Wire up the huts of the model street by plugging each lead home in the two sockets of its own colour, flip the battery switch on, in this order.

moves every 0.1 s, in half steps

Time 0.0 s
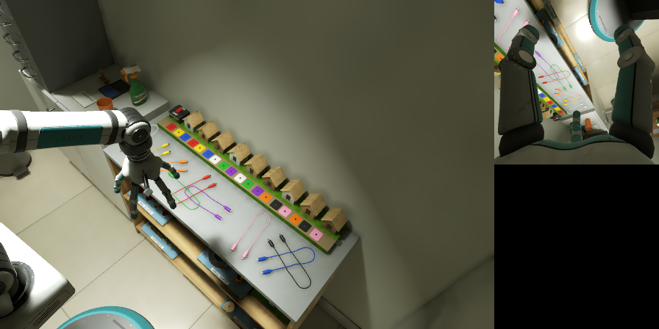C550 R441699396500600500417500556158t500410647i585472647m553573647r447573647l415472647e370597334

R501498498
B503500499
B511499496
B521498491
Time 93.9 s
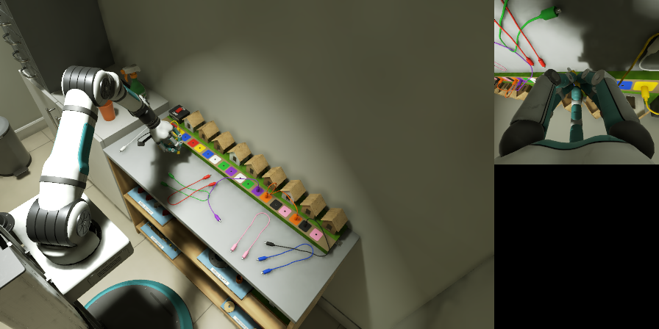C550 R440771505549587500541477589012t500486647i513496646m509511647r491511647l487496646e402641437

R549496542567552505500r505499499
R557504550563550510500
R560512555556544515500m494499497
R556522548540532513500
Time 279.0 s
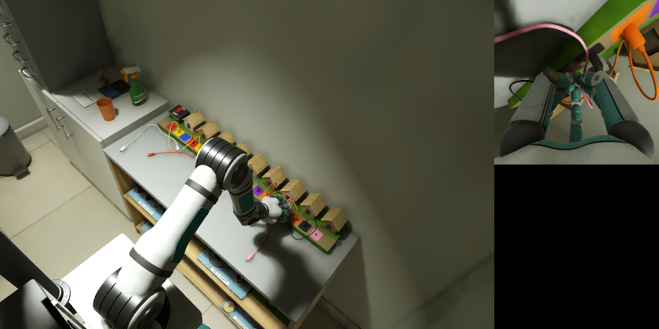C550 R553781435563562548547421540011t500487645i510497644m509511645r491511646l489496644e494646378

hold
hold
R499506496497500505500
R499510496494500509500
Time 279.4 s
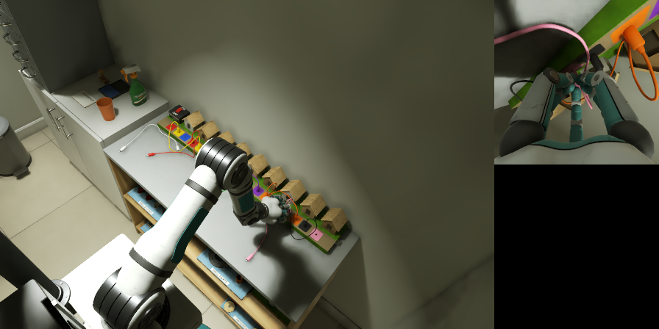C550 R552781435562563548548422540012t500487645i509497644m509511646r491511646l489497644e494645378

R499512496494500509500
R500516494494500507500
R500518494495500505500
R500520494
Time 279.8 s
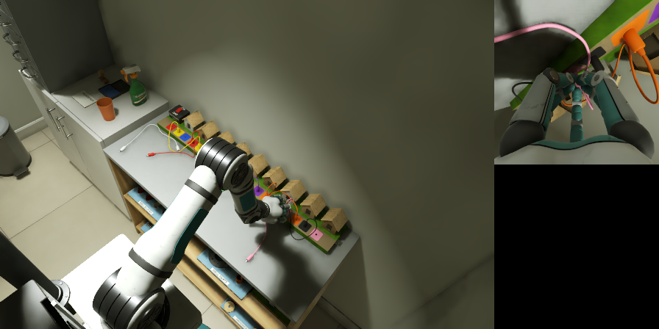C550 R552782435559566546551425542014t500487645i509498644m509513646r491513646l489497644e494645378

R502520494
R501518496
R503512497
hold
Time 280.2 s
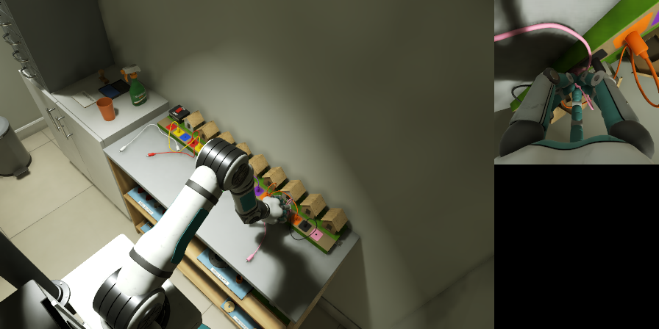C550 R553783435559566546551425542014t500487645i509498644m509513646r491514647l489497644e495646378

Rt500501500
hold
hold
hold
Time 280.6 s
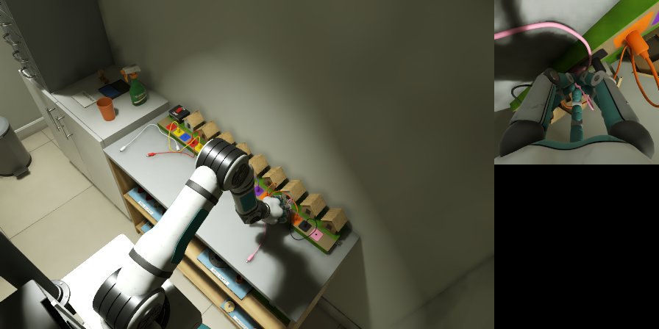C550 R553783435559566546551425542014t500488645i509498644m509513646r491514647l489497644e495646378

R501504496500502500500r504494497
R501496496501502498500t500498501i502498501m499497499r502497498l498499501
R501494496503500497500t500493501i508497502m502502500r498502499l493497502
R501494496503500495500t500491501i511496502m504505500r497505500l490496502
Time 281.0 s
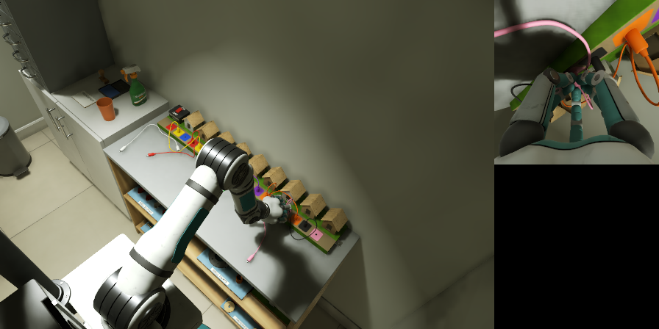C550 R553782435561564547550424541015t500485646i512496645m509512646r490512646l487496645e495646378

R501494496t500493501m504506501r497506501l492497502
Ri506498501m503505501
hold
Rm500501500
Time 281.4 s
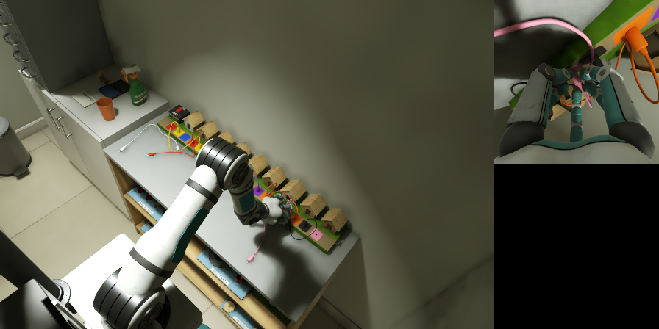C550 R553782435562563547548422540028t500479647i520494646m513518647r487518647l480493647e495646378

hold
R497496495
R484482481498498501500
R468466465494496507500
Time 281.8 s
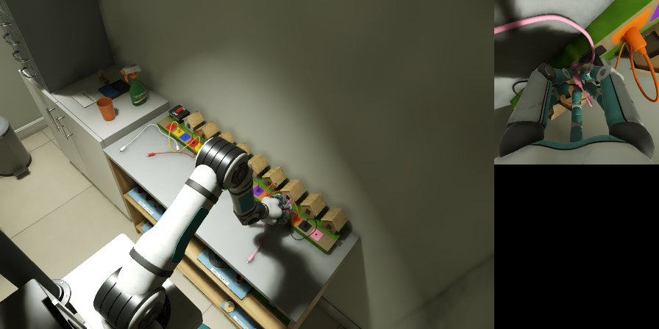C550 R552780434561564547549423541028t500478647i521493646m513518646r487518647l480493647e494644377

R456454445487494517500
R455448435480492528500
R465452435476492537500
R475462444475494539500
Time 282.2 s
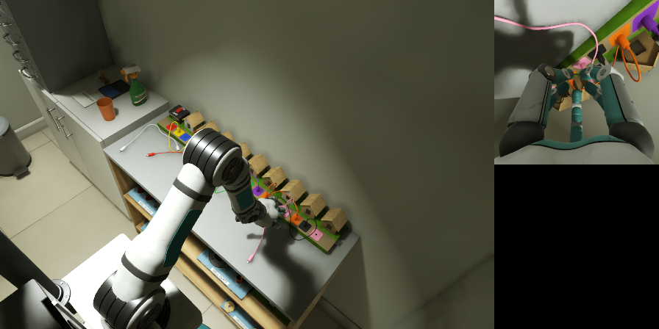C550 R542771422546579541559439553028t500478647i521493646m513518646r487518647l480493647e490627366

R484472457478500538500
R491480464481502534500
R493482465480502536500
R495480464478500538500
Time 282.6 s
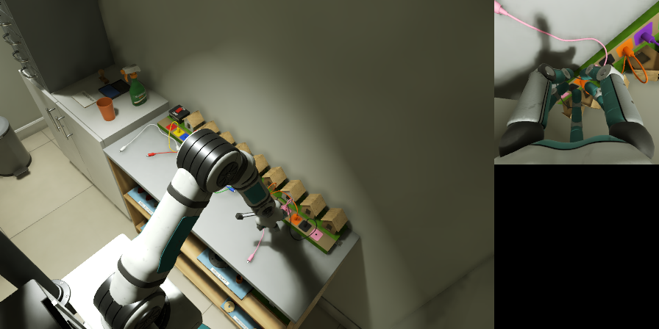C550 R539767413523593528572464560028t500478647i521493646m513518646r487518647l480493647e489620358

R497480458470494542500
R499482456461484546500
R501484457453478544500
R501488457448476542500
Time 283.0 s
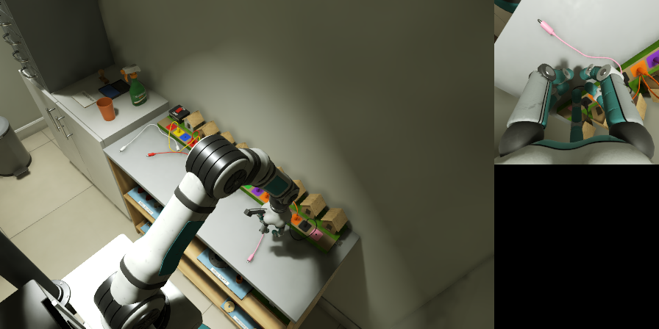C550 R538763404492600502570504571028t500478647i521493646m513518646r487518647l480493647e494623357

R501494457442476539500
R500498459441476536500
R498508462451482531500
R494520467463490521500
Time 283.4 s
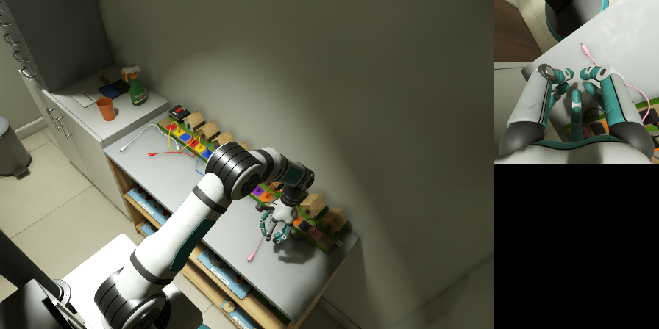C550 R537762395470587462552549570028t500478647i521493646m513518646r487518647l480493647e502638366

R493516478480494511500
R496506491
hold
hold
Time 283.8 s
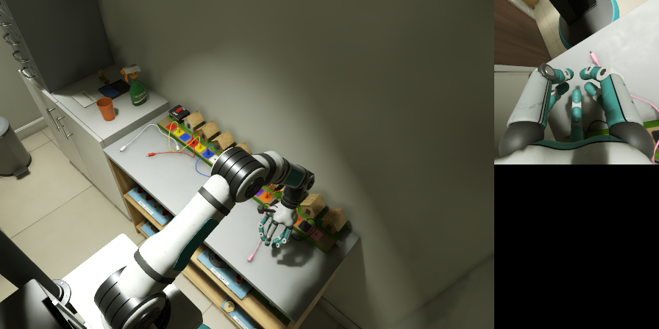C550 R536764392466582454548557567028t500478647i521493646m513518646r487518647l480493647e504643368

R501500498
hold
hold
R501500498
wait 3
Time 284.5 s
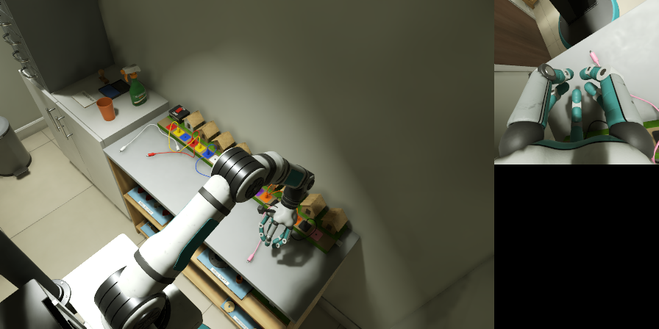C550 R536765392466582454548557567028t500478647i521493646m513518646r487518647l480493647e504644368

R469536494
R442572491500498500500
R438582492498498499500
R452570494
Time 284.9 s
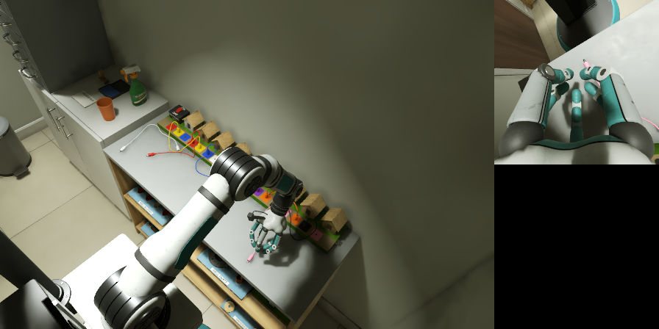C550 R527777391467582453547558567028t500478647i521493646m513518646r487518647l480493647e503648372

R467560493500498500500
R479550494
R488540497
R495530497
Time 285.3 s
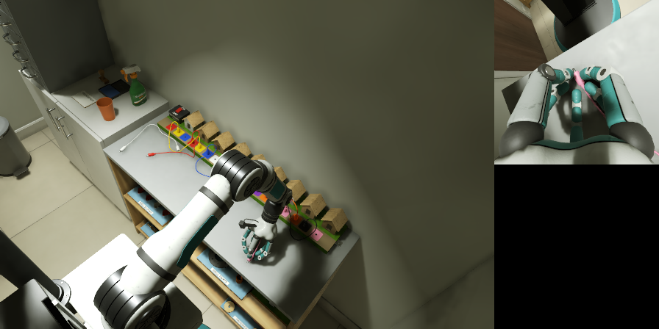C550 R522788390467581452546558567028t500478647i521493646m513518646r487518647l480493647e503654376

R499516498
R499506498
R499504496
hold
Rm501503502
Rm501504502r500504502
Rt500502500i499500500m500503502r501502501l502501500
Rt500505500i496501500m498499501r503499501l505502500
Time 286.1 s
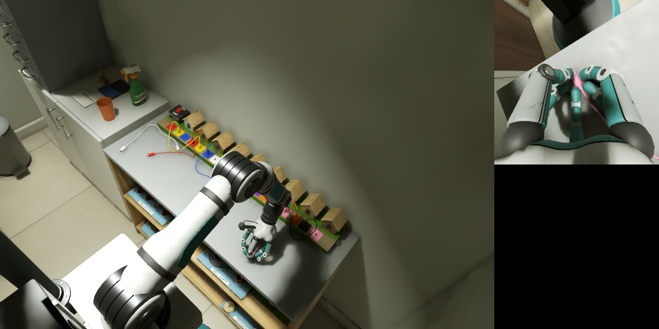C550 R522790391468582453547557567024t500479647i521493646m513515645r487515646l480493647e503655376

Rt500505500
Rt500505500i496501500m497499501r503498501l505502500
Rt500504500i496501500m497498501r503498501l504501500
Rt500503500i496501500l503501500
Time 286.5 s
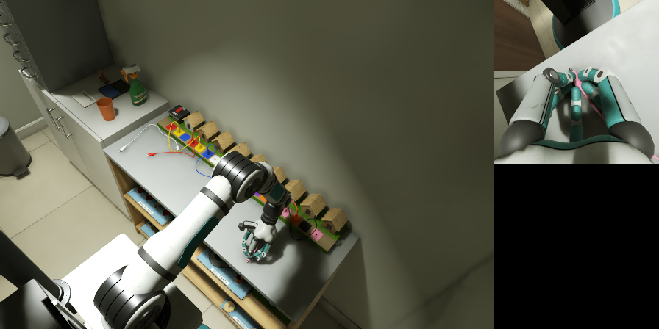C550 R522790391468582453547557567015t500485647i517495647m510512646r490512646l485495647e503656376

Rt500502499i498501499m498500499r502499499l503501498
Rt500505498i494502497m496496497r505496497l508502496
Rt500501500i498501500m498500500r502500500l501500500
Rt500499501
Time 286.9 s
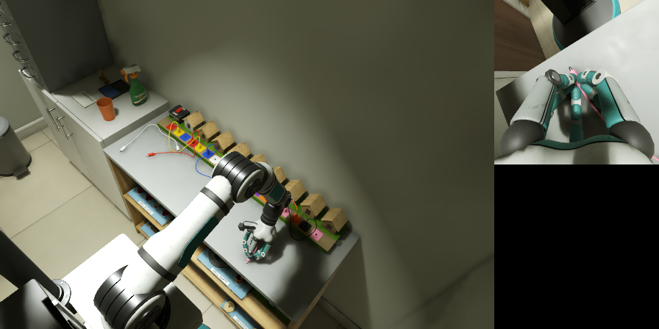C550 R522791390467582452546558567010t500488646i512496645m510510646r491510646l489496646e503656376

Rt500501499i499500499m497499499r503498498l502501499
Rt500504498i496501497m496497497r505496497l505502497
Rt500499500i500500501m498500500r501501500l499500500
Rm498501501
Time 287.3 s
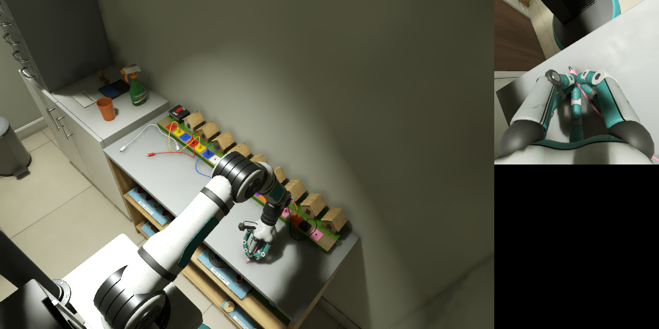C550 R522791390467582452546558567010t500488646i512496645m510510646r491510646l489496646e503656376

Ri501500501m497501501r501501500
Rr502501500
hold
Rm496501500r503501500
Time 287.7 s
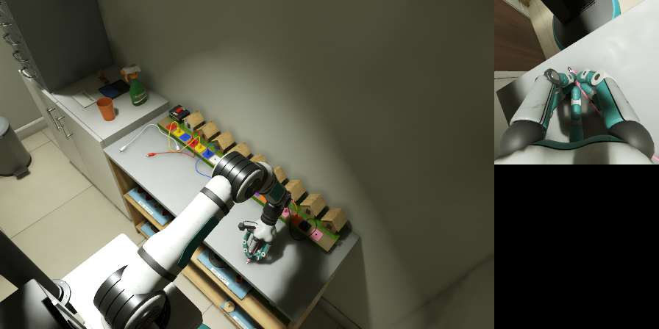C550 R522790390467582452546558567012t500486647i513496646m509510647r491511647l487496646e503656376

R501496498
R499488498
R501474496502500501500m496501499r504500499
R506454493506504500500m496500498
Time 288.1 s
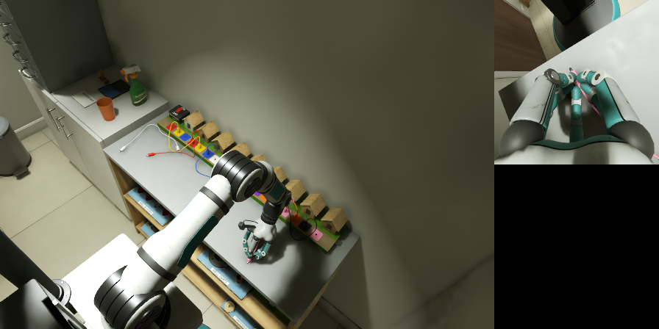C550 R522788390467582453546557567013t500486647i513496646m509512648r490512648l487496646e503654376

R518440486520508503500r505499498
R539438477545516510500m496499498
R559446472567522511500
R573460476578522504500r505499498
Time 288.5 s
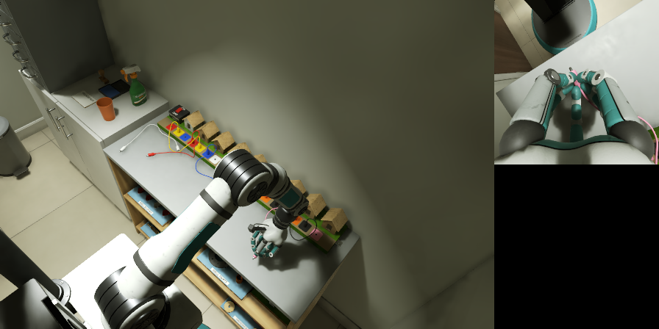C550 R529776388459590483552538577013t500486647i513496646m509512647r491512647l487496646e507638360

R581472484577518491500
R586480496569510475500m495499498r506498498
R590484505558506461500
R593490516543500453500m495498498
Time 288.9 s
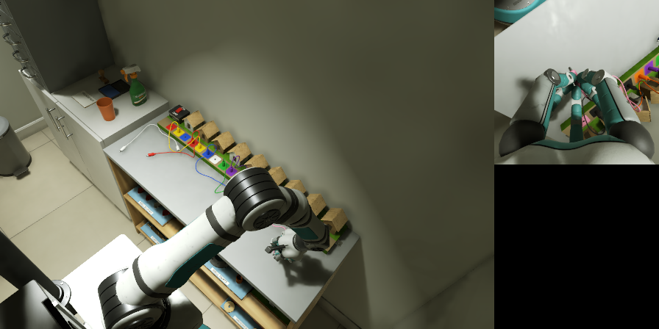C550 R548772388474591532560489579012t500486647i513496646m509511647r491511647l487496646e512631343

R598492528533496447500r506498497
R603498541521492443500
R605504550512490445500
R592512559506488454500r506499497
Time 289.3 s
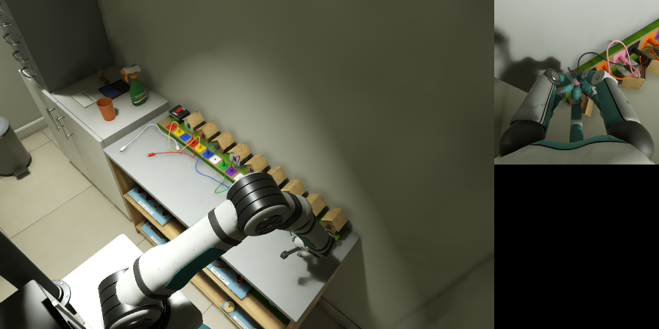C550 R571772396507588547545455577011t500486647i513496646m509511647r492511647l487496646e513633343

R577518560503490464500m494499497
R555524552502492478500
R533524540501496488500r507499498
R514516524
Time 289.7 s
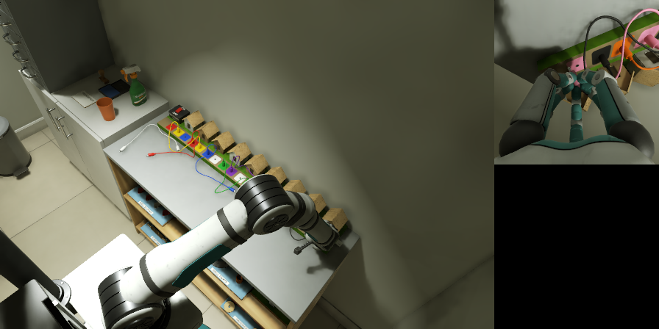C550 R584776406520585549532447579011t500486647i513496646m509511646r492511646l487496646e517641348

R501504511m493499498
hold
hold
hold
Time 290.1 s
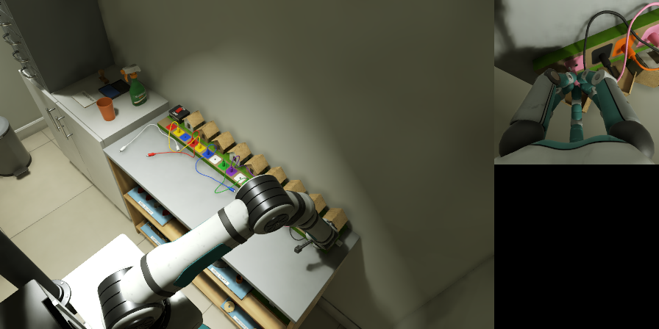C550 R585777407521585549532447578011t500486647i513496646m509511647r492511647l487496646e517642349

hold
R498498501m492499498
hold
hold
hold
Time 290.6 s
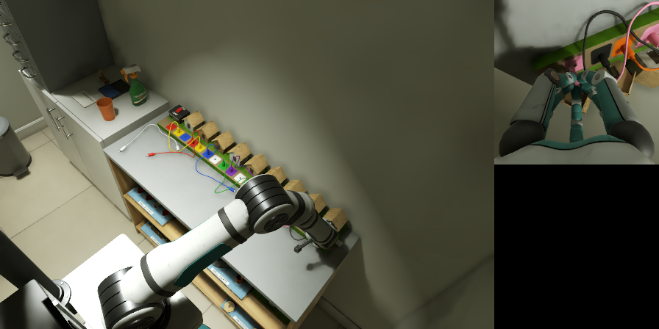C550 R585777408520585549532447578011t500486647i513496646m508511647r491511647l487496646e517642349

Rr508498497
R497498503502498501500
R495500511503498503500m492499497
R494502515
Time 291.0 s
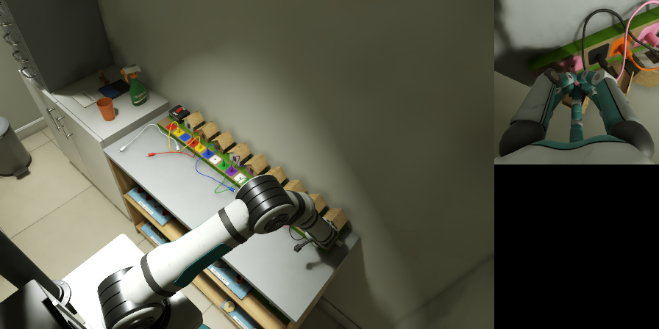C550 R584777409519584551532446578011t500486647i513496646m508511647r492511647l487496646e517643349

R496504514
R499504510r508498496
R500504506
R499504502506500500500m492499496
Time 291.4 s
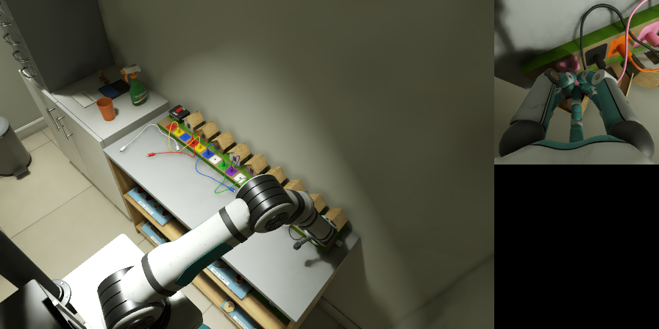C550 R584779412519584551532446578011t500486647i513496646m508511647r492511647l487496646e518644351

R497502495516500496500
R496502491523500492500
R497502489528500489500m492500497r509498497
R497504487530500487500
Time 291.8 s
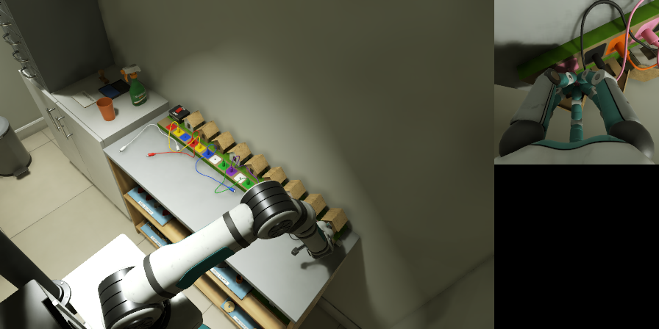C550 R584779411524573564528431567011t500486647i513496646m508511646r492511647l487496646e520646348

R498506485530502487500
R495508486528502489500
R495506488
R492506490502500499500r509497496
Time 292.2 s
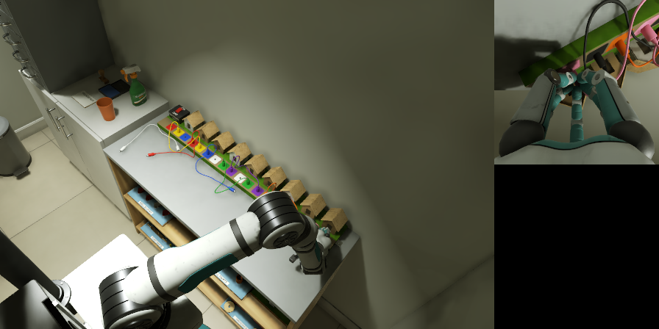C550 R583780408529561574524421556012t500486647i513496646m508512646r492512647l487496646e524651345

R495504495496500501500
hold
Rm492498497
Rr509496495
Rr509495495
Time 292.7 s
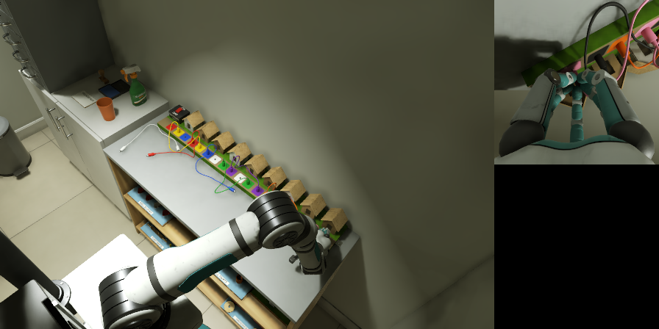C550 R583781408529562573524421557012t500486647i513496646m508512647r492512647l487496646e524650345

R496504499496498501500m491497497
R496508499493498504500
R496510499491500504500
R497512497491500504500r509494494
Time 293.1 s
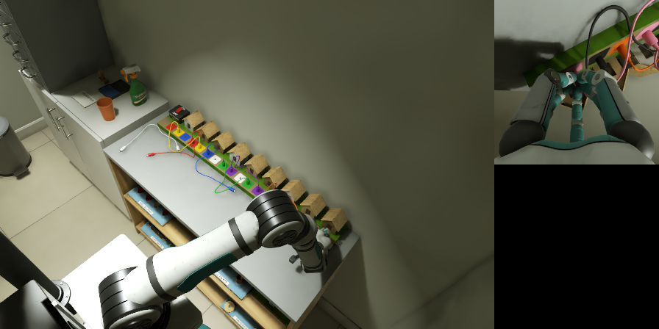C550 R583781408527565571525424560013t500486647i513496646m508512647r492513647l487496646e523650345

R496514499493500504500
R496516499m491496496r509493494
R496514501m491495496
R498512501r509492494
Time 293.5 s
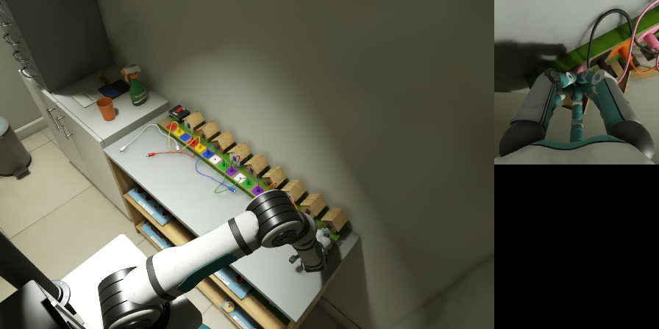C550 R583782408527566570525425561014t500486647i513496646m508514648r492513647l487496646e523651345

Rm491493495
Rm491493495r509491494
Rm491492495
Rr509490493
Rt500499500i501499500m492493495r508491493l499499500
R498506501498500499500t500495500i505498500m494496495r505494494l495498500
R498498501502500499500t500492500i508497500m497500495r502498494l492497500
R498494501504500499500m498502496r502500495
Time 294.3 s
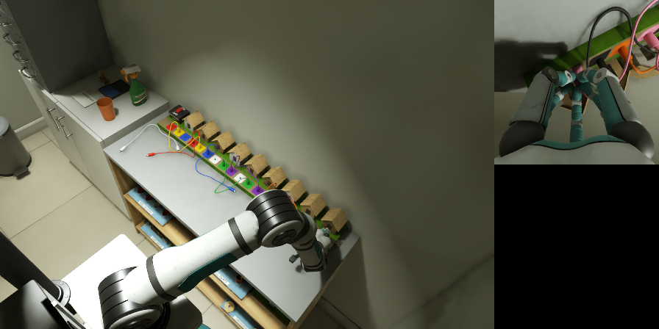C550 R583782408527565571525424560015t500482647i516494646m508512646r491511645l484495646e523651345

R498492499504500499500m499503497r501502496
R498492499504500499500m500504499r500503499
Rm501504500r500504500
Rm502505501r498504502
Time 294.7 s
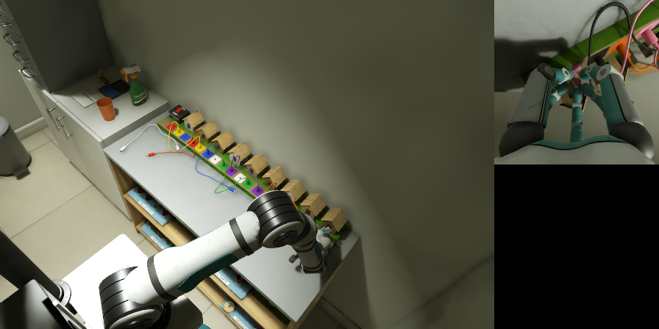C550 R583781408528563573525422558021t500478647i521493646m508515643r492514642l479493646e524651345

Rm503504502r496503504
Rm503504503r496503504
Rm503502503
Rm502500502
